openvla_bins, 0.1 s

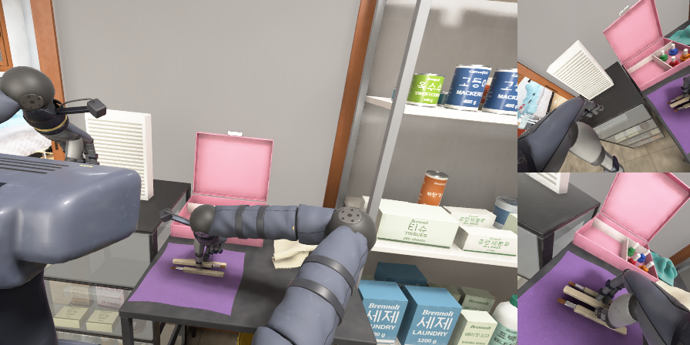R -164 250 812, -23 91 34, 14 -31 94, 7, tips 14 35 125, 24 57 126, 6 58 125, -10 42 56, -22 41 51. L -401 8 650, -9 94 33, 7 34 -94, 96, tips 15 12 123, 21 -106 124, 4 -106 125, -13 -107 122, -28 -104 102. Base. Camera 545, 9 -94 -33

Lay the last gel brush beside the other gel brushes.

128 128 128 128 128 128 22 129 127 128 128 130 128 128 130 128 128 128 128 128 128 128 128 128 128 128 128 128 255 128 128 128 128 128 128 128 128 128 128 128 128 128 128 128 128 128 128
